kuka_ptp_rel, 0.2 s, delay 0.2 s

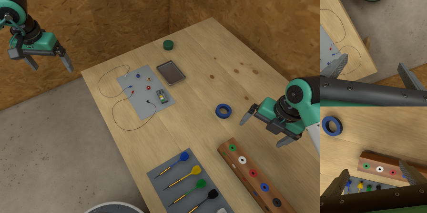R joints 32 86 -24 104 94 -98 46, 463 -551 158, -2 10 -99, -50 -86 -8, 110. L joints 97 31 -82 95 -83 102 -116, 597 122 249, 0 0 -100, 0 100 0, 110. Torso joints 597. Camera 190 -278 725, 51 7 -86, 9 -100 -2

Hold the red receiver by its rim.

R: PTP_REL {A1 5.84, A2 -4.01, A3 -5.06, A4 0.37, A5 -2.74, A6 -1.78, A7 2.15}
L: PTP_REL {A1 -0.01, A2 -0.01, A3 0.00, A4 0.06, A5 -0.02, A6 -0.01, A7 0.06}
